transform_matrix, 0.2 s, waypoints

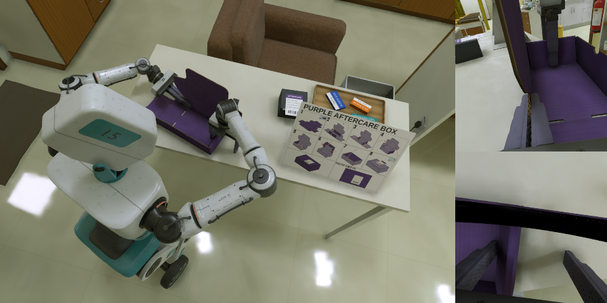R 476 -138 24, -1 1 -100, 5 -100 -1, 110. L 533 99 40, 6 -93 -36, -100 -6 0, 3. Base. Camera -35 -457 1165, 38 22 -90, 59 -81 5
right matrix: 0.999 0.049 -0.005 0.476 0.049 -0.999 0.006 -0.138 -0.005 -0.006 -1.000 0.024; gripper: 0.110
left matrix: 0.027 -0.998 0.057 0.533 -0.361 -0.063 -0.930 0.099 0.932 0.005 -0.362 0.040; gripper: 0.003
base: 0.000 0.000 0.000

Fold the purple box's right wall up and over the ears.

right matrix: 0.998 0.056 0.001 0.477 0.056 -0.998 -0.003 -0.138 0.001 0.003 -1.000 0.023; gripper: 0.109
left matrix: 0.022 -0.998 0.058 0.533 -0.357 -0.062 -0.932 0.099 0.934 0.000 -0.358 0.040; gripper: 0.000
